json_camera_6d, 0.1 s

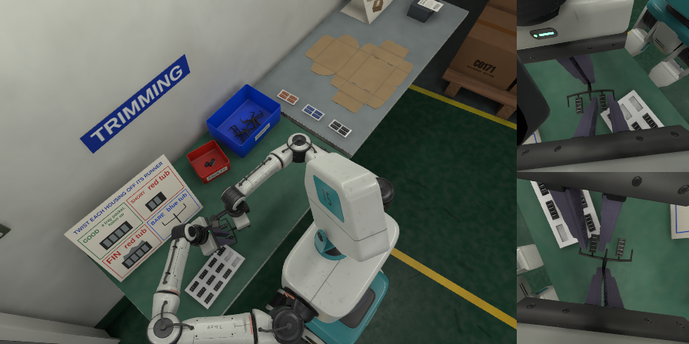R -72 207 1349, 4 47 88, -44 -78 44, 6. L -117 252 1319, 46 22 86, 45 78 -44, 23. Base. Camera 2141, -4 -47 -88
{"right": {"position": [-0.072, 0.207, 1.349], "rotation": [-0.895, 0.408, -0.181, -0.445, -0.780, 0.440], "gripper": 0.006}, "left": {"position": [-0.117, 0.252, 1.319], "rotation": [0.767, -0.585, -0.263, 0.445, 0.781, -0.438], "gripper": 0.023}, "base": [0.000, 0.000, 0.000]}

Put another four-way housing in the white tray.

{"right": {"position": [-0.072, 0.207, 1.349], "rotation": [-0.895, 0.408, -0.181, -0.445, -0.781, 0.440], "gripper": 0.000}, "left": {"position": [-0.117, 0.252, 1.320], "rotation": [0.767, -0.585, -0.264, 0.445, 0.781, -0.437], "gripper": 0.000}, "base": [0.000, 0.000, 0.000]}
